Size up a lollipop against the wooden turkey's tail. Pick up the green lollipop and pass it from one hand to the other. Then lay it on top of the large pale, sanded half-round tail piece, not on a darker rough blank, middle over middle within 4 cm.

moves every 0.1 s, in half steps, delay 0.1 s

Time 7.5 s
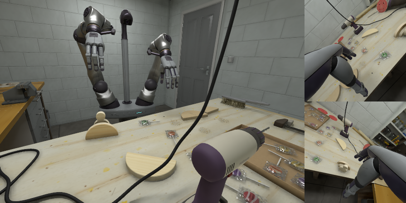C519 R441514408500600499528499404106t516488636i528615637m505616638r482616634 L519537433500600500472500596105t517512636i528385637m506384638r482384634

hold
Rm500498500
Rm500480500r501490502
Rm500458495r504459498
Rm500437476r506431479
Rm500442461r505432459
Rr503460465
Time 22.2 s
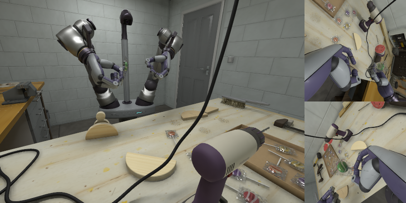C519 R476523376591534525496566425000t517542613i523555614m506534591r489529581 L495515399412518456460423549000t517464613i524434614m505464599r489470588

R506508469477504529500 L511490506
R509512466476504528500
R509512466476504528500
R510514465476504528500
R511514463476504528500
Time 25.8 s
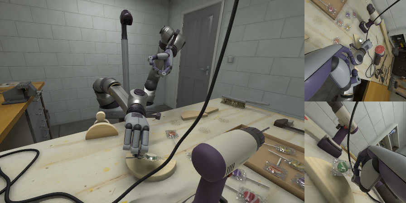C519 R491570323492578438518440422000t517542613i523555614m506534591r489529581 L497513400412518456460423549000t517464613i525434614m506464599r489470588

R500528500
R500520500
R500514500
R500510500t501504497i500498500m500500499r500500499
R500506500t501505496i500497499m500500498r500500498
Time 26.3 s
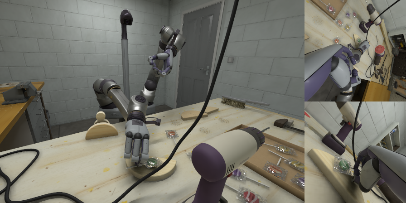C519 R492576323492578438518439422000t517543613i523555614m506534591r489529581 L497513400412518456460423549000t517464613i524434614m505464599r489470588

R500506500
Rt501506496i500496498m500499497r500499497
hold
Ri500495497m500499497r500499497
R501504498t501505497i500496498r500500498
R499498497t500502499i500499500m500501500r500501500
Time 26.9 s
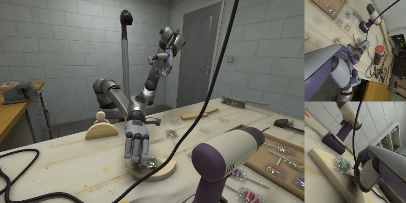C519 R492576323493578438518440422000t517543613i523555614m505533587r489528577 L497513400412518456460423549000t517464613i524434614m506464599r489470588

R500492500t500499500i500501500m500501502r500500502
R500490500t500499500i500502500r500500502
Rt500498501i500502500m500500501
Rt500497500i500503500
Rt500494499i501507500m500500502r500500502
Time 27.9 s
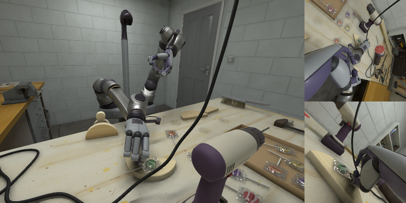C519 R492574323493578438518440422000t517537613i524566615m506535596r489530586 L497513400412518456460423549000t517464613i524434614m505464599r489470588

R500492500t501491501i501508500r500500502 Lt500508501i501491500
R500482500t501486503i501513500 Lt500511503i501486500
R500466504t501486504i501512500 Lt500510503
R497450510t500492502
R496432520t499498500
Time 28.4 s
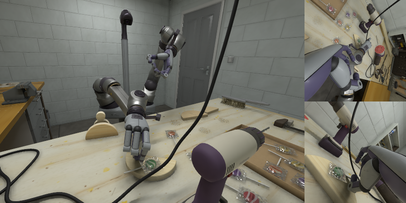C519 R491569324493578438518439422019t518522616i526580615m506536598r489530588 L497513400412518456460423549018t517476616i526420614m505464599r489470588

R493418530
R491416538
R490422540
R493436537
R495456527
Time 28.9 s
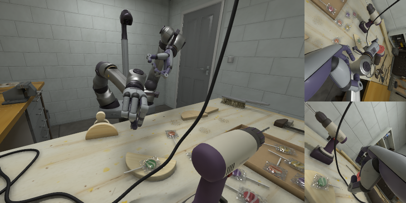C519 R489548332493577437518439423020t517522616i526581615m506536598r489530588 L497513400412518456460423549019t517477616i526419614m506464599r489470588

R497476514
hold
hold
hold
hold
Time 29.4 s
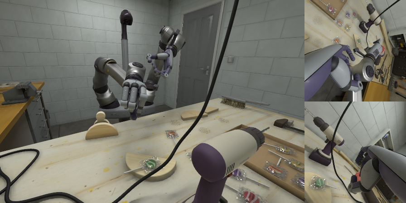C519 R489544335493578438518439422020t517522616i526581615m506536598r489530588 L497513400412518456460423549019t517477616i526419614m505464599r489470588

R500500500
hold
hold
hold
hold
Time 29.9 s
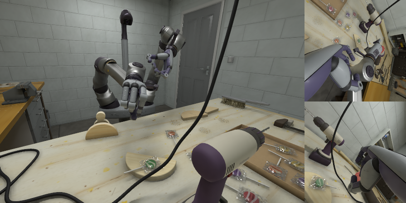C519 R489544335493578438518439422020t517522616i526581615m505536598r489530588 L497513400412518456460423549019t517477616i526419614m505464599r489470588

done
